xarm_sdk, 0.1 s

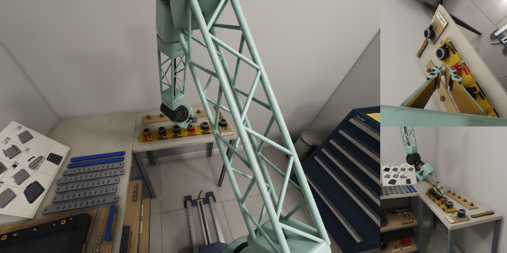R 806 39 125, 53 -42 -74, -47 58 -67, 9. Base. Camera 62 196 780, 72 -13 -68, -17 -99 0
arm.set_servo_cartesian([805.5, 39.0, 125.0, -137.7, 6.3, -134.9])
arm.set_gripper_position(43)
base.move(0.0, 0.0, 0.0)

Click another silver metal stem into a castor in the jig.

arm.set_servo_cartesian([776.9, 72.8, 124.0, -136.4, 14.5, -139.2])
arm.set_gripper_position(0)
